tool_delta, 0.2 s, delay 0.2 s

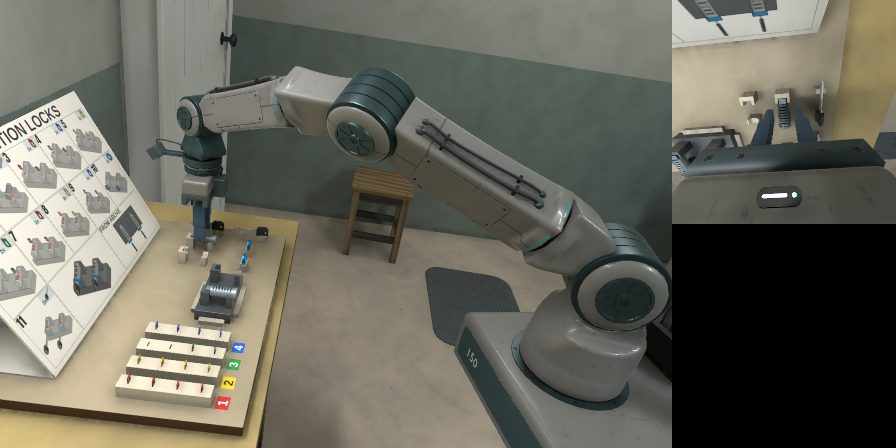R -192 501 857, 1 100 0, 2 0 100, 28. Base. Camera 1390, 7 47 88, 99 -14 0

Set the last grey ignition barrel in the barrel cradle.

R500499511500500500500 B500500500
